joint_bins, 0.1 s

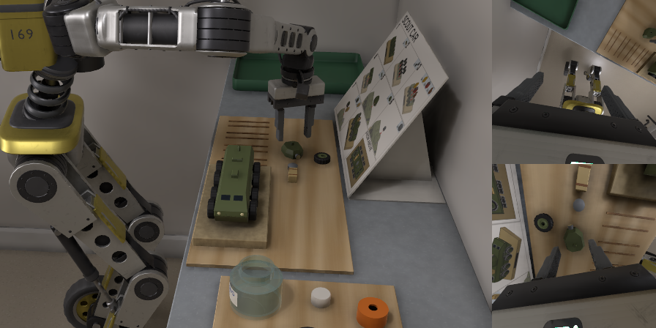R joints 99 35 -115 91 -83 71 136, 481 -174 58, 0 0 -100, -99 -13 0, 54. L joints 140 44 -100 115 -47 98 -109, 306 152 342, 0 0 -100, 0 -100 0, 110. Torso joints 372. Base. Camera 178 -1336 662, 15 86 -50, 99 -16 1

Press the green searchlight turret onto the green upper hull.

128 128 128 128 128 128 128 125 128 128 128 128 128 128 128 255 128 128 128 128
